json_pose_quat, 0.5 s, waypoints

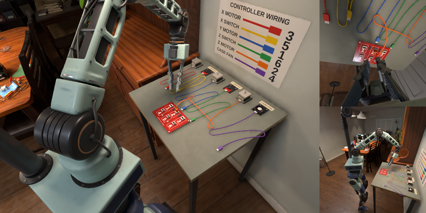R 496 33 958, -43 -14 -89, 19 -98 6, 21. Base. Camera -27 -322 1507, 51 46 -73, 56 -82 -12
{"arm": {"position": [0.496, 0.033, 0.958], "rotation": [0.053, 0.969, 0.085, -0.226], "gripper": 0.021}, "base": [0.000, 0.000, 0.000]}

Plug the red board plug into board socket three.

{"arm": {"position": [0.495, 0.033, 0.940], "rotation": [0.043, 0.940, 0.126, -0.314]}}
